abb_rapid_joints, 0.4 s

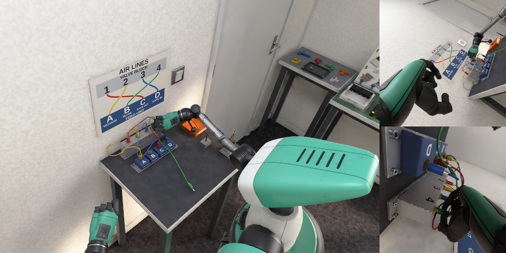R joints 39 28 8 62 86 -67 -147, 676 -370 96, 93 5 -35, -4 100 1, 0, tips 14 35 105, 18 57 108, 7 45 63, -10 43 56, -22 41 51. L joints 16 26 7 107 102 -65 -78, 510 164 182, 55 -61 -57, -3 67 -74, 22, tips 17 -21 107, 17 -73 107, 6 -44 74, -10 -41 66, -21 -39 60. Torso joints 276. Base. Camera 120 540 1076, 27 -69 -68, -88 -46 11
T_ROB_R: MoveAbsJ [39.0,28.5,8.2,61.8,85.8,-66.6,-146.6], vmax, fine, tool0;
T_ROB_R: g_MoveTo 0.3;
T_ROB_R: Set_thumb [13.6,35.5,105.3];
T_ROB_R: Set_index [18.4,56.7,108.2];
T_ROB_R: Set_middle [6.5,44.9,62.6];
T_ROB_R: Set_ring [-10.0,43.4,55.6];
T_ROB_R: Set_little [-21.8,41.4,50.7];
T_ROB_L: MoveAbsJ [16.0,26.1,6.5,106.7,102.2,-64.9,-78.3], vmax, fine, tool0;
T_ROB_L: g_MoveTo 21.7;
T_ROB_L: Set_thumb [16.6,-21.4,106.6];
T_ROB_L: Set_index [16.8,-72.6,107.5];
T_ROB_L: Set_middle [6.4,-43.5,73.8];
T_ROB_L: Set_ring [-9.6,-40.6,65.6];
T_ROB_L: Set_little [-21.4,-38.9,59.6];
Set_torso [276.4];
Set_base [0.0,0.0,0.0];

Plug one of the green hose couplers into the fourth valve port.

T_ROB_R: MoveAbsJ [39.7,28.1,8.2,57.7,86.0,-66.8,-150.0], vmax, fine, tool0;
T_ROB_R: g_MoveTo 0.0;
T_ROB_R: Set_thumb [20.3,56.6,92.0];
T_ROB_R: Set_index [23.6,34.2,92.7];
T_ROB_R: Set_middle [6.5,45.0,62.6];
T_ROB_R: Set_ring [-10.2,43.7,55.4];
T_ROB_R: Set_little [-21.1,40.6,51.4];
T_ROB_L: MoveAbsJ [16.7,26.1,5.9,106.3,101.7,-64.7,-78.0], vmax, fine, tool0;
T_ROB_L: g_MoveTo 21.9;
T_ROB_L: Set_thumb [16.6,-21.3,106.6];
T_ROB_L: Set_index [16.7,-72.8,107.7];
T_ROB_L: Set_middle [5.7,-44.0,73.7];
T_ROB_L: Set_ring [-9.6,-40.6,65.7];
T_ROB_L: Set_little [-21.3,-38.9,59.8];
